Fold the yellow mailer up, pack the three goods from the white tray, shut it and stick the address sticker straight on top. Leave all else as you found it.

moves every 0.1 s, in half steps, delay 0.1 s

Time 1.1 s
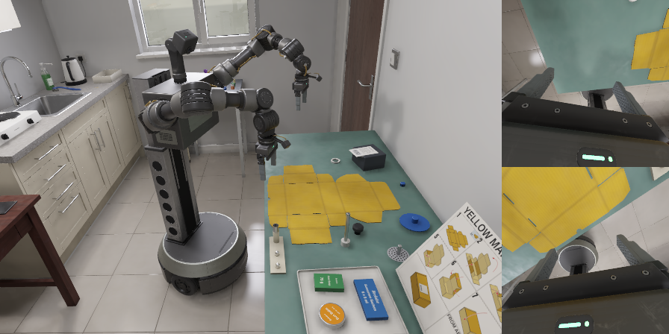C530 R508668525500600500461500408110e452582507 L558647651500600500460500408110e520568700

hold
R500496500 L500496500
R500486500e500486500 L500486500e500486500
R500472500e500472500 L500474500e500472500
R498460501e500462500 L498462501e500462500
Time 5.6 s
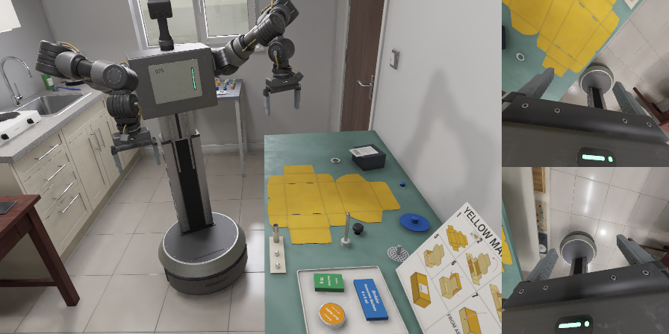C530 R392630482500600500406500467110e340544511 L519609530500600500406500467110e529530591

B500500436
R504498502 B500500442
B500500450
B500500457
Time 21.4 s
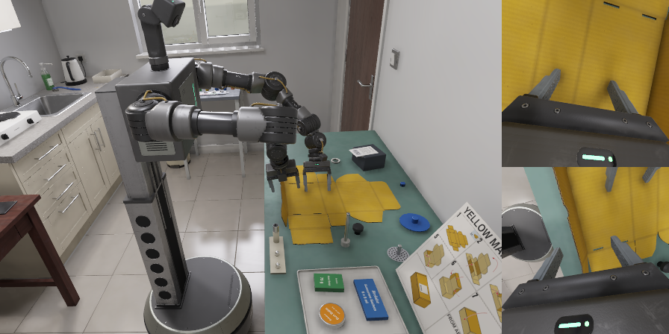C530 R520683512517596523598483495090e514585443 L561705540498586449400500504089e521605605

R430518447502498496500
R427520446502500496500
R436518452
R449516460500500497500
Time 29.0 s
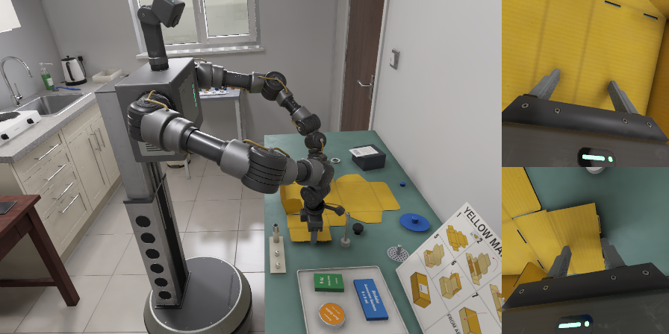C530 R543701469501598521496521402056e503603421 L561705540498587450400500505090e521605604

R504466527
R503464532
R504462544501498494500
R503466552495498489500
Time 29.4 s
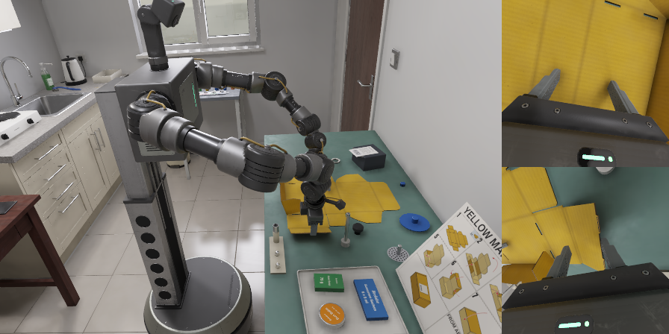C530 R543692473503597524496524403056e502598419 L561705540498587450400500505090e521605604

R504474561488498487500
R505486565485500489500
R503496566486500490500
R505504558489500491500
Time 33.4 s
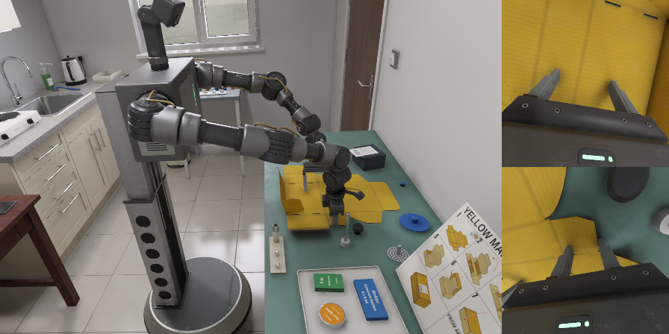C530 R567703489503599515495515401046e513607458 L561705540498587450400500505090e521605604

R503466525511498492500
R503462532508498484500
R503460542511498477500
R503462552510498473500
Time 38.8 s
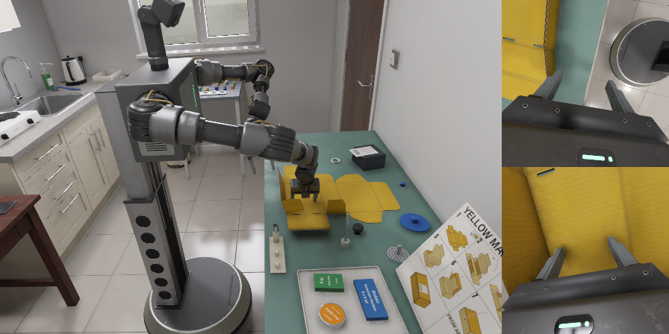C530 R544705525502592538600500495080e514604457 L506698572519595473402521505081e508602645

L559524524499500506500e488498518
L575504515501500512500
L580492492500500520500
L571482469501500526500
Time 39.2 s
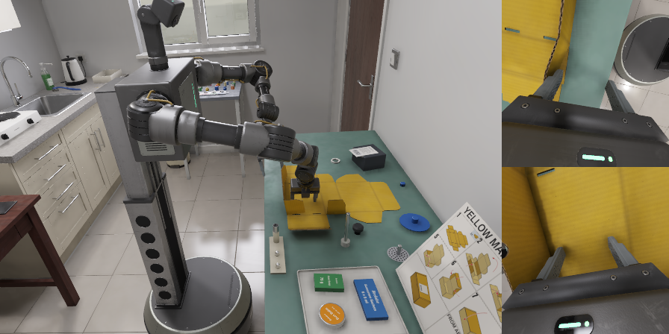C530 R544705525502593538600500495080e514604457 L520700574511596473401513505080e509599645

L550482442502500523500
L528486426502498516500
L502494420500500510500
L484500426500500503500e523506439
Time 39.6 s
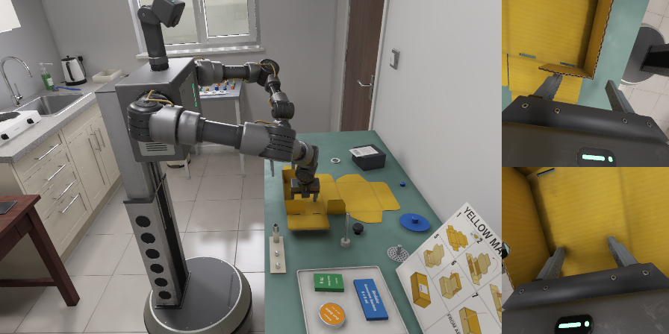C530 R544705525502592538600500495080e514604457 L525696559499597474400500505081e517597629

L486504456e514504461
L496502483
L503502500
hold
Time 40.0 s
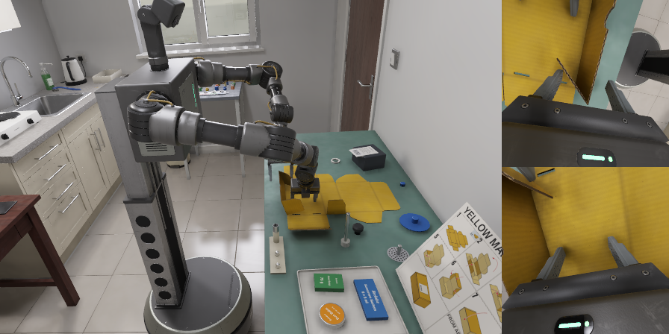C530 R544705525502592538600500495080e514604457 L523697554499597475400500504081e519598624

hold
hold
L508504494500500503460
L513504491500500503460
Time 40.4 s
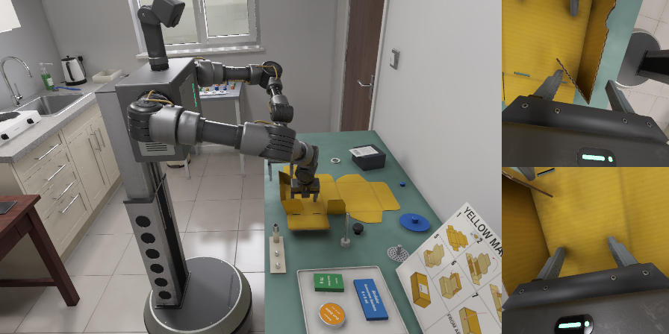C530 R544705525502592538600500495080e514604457 L523697553499597474400500504081e519598624

L513502488500500500460
L512502486500500500460
L513502488500500500460
L513502488500500500490
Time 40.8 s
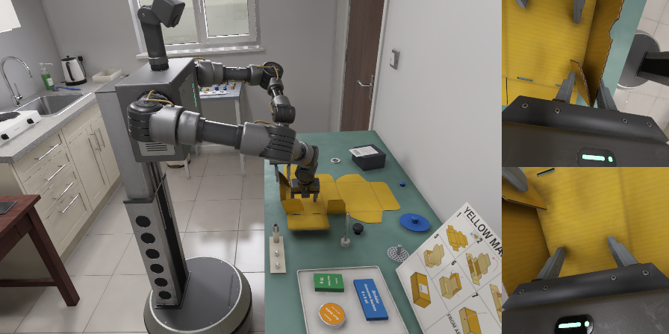C530 R544705525502592538600500495080e514604457 L525697551499597474400500504024e519598621

L513502488500500500490
L512502486498502501493
L509502489498502501494
L507504495500500500478
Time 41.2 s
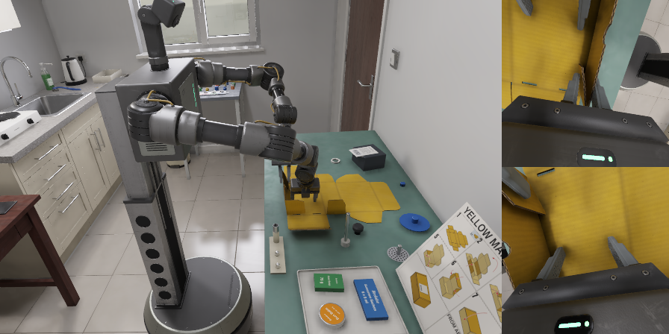C530 R544705525502592538600500495080e514604457 L527696549499597474400501505011e520598619

hold
hold
hold
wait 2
R499528498 L500502497500502503540
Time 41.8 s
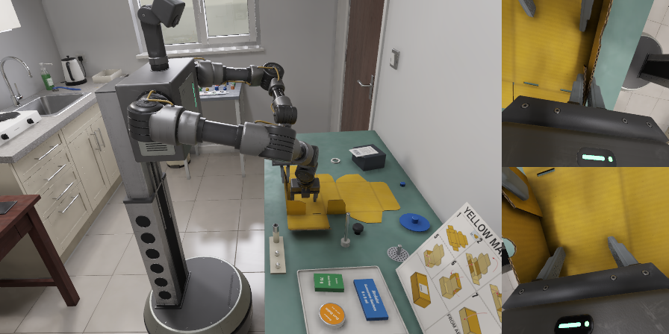C530 R544705525502593538600500495080e514604457 L527697549500597474400501504010e520598619

R502528499 L502502503500502503540
L511502526500502503540
R503528498 L522504558500500503533
L522504593501490504500e476488573
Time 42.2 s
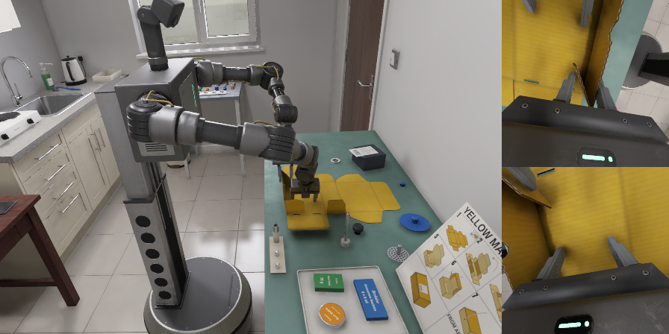C530 R544705525502592538600500495080e514604457 L529696554499597474400500504050e519597624

L516502612502478506500e469486584
L522500603504452509500e469488574
L530500579507428513500e478494548
L537502565508418514500
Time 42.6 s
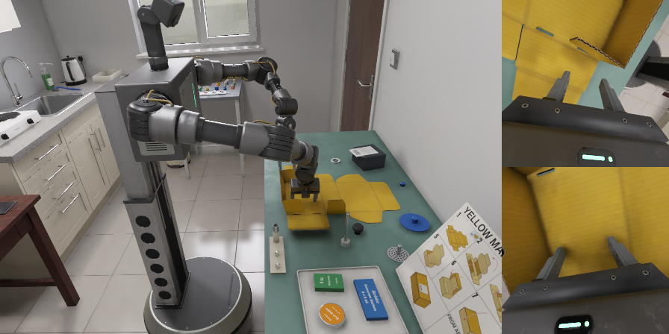C530 R544705525502593538600500495080e514604457 L533696575502597477405495471056e513595639

L540506563509416516500
L539514558509416516500
L540520555509416516500
L543524553509416516500e503516490
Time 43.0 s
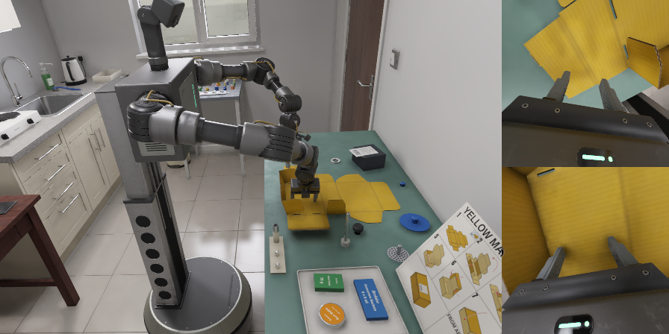C530 R544705525502592538600500495080e514604457 L541698588503599485442489419056e511598642

L542526549508418514500e507514485
L533524540508430511500
L528520532507446510500
L518526514503470505500
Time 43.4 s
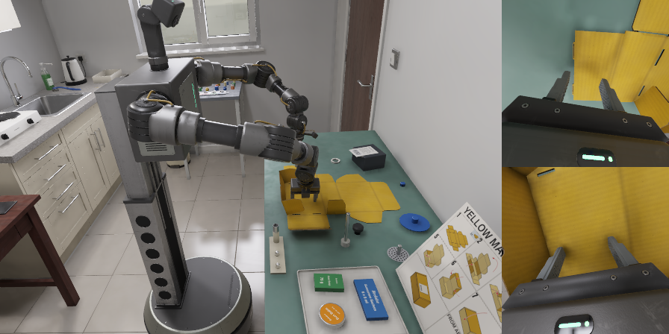C530 R544705525502592538600500495080e514604457 L547701596500600491487491401056e511600640

L508532497
L505526489
L505516489
R503528500 L504508482
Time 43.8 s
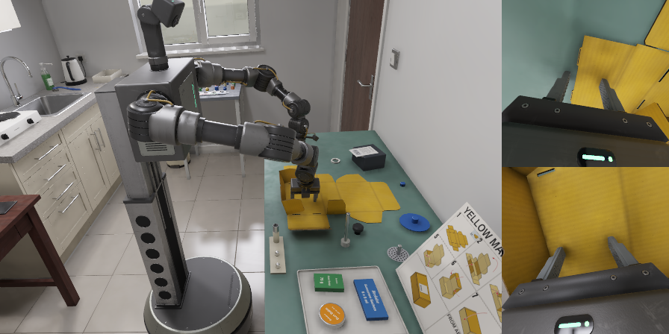C530 R544705525502592538600500495080e514604457 L548706596500600493496493400056e512604637

R502528503 L505508472
L504508475
L506506484
L505498489491500501500
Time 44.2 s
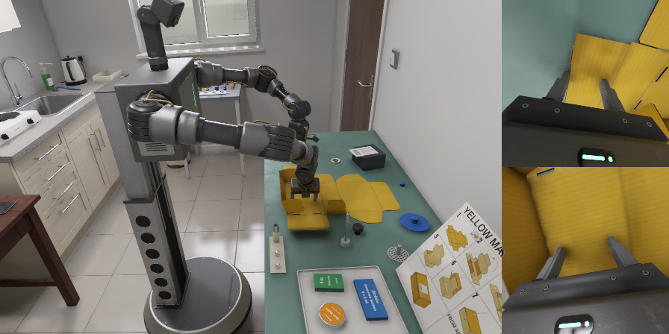C530 R544705525502593537600500495080e514604458 L548706593500600494496494400057e513604635

L505488489486500500500
L505480487480502502500
L505476487477502502500
L504474485476500500500
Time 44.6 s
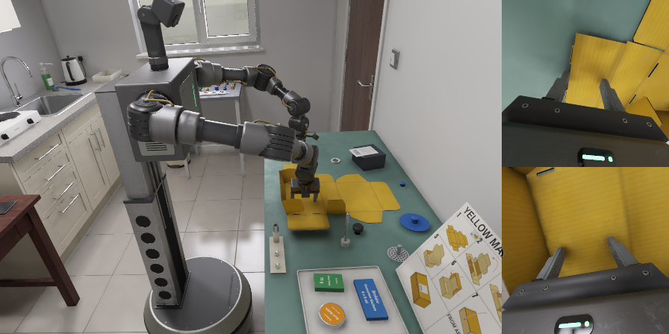C530 R544705525502593537600500495080e514604458 L548702593499599483496483402057e511603641

L504470482476502500500
L504468475
L505466469493502497500e500476507
L504466460501500494500
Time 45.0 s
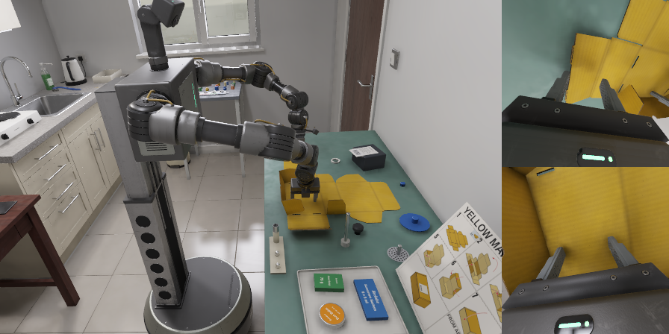C530 R544705525502593537600500495080e514604458 L548694591500597475496475403057e509600645

L504466450506500491500
L504474440511500487500
L503484436515500487500
L503496436515500490500
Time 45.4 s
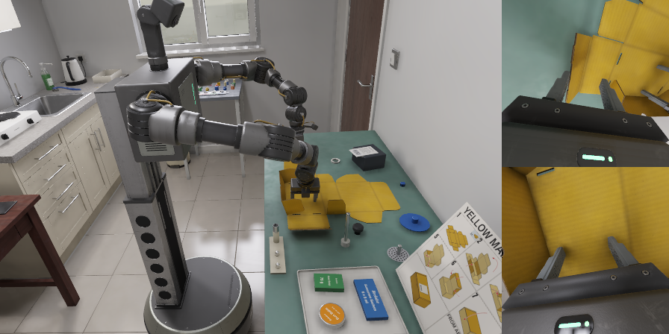C530 R544705525502593537600500495080e514604458 L547687581509598485494485401056e513595639

L504504443511500492500
L506508467505500494500
L507506490
L526488506498500504500
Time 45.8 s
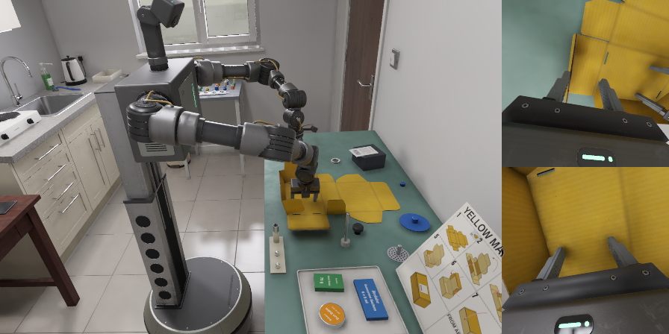C530 R544705525502593538600500495080e514604458 L547686573514599492494492400056e517595631

L550472511497500510500
L576486510498500514500
L592516508499500516500e524498431
L585552506499502513500
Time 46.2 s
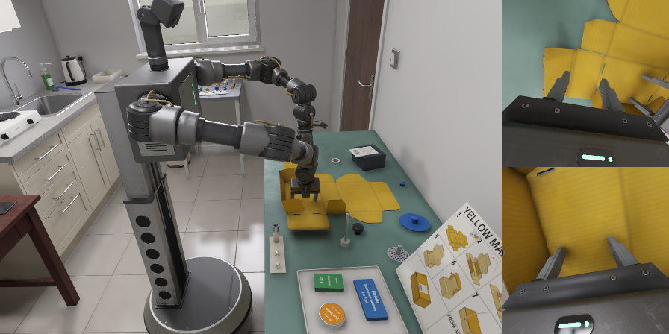C530 R544705525502593537600500495080e514604458 L561684575505599490495490401056e520592623

L570576504500502507500
L544588503501500504500
L524580503
L511552502
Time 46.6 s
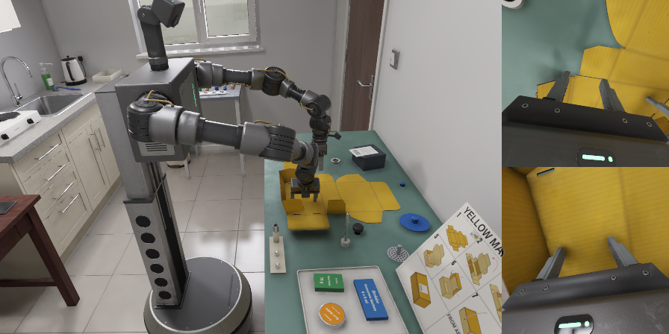C530 R544705525502593538600500495080e514604458 L570699575501599490495490401056e521603606

L507524503
hold
hold
hold
hold
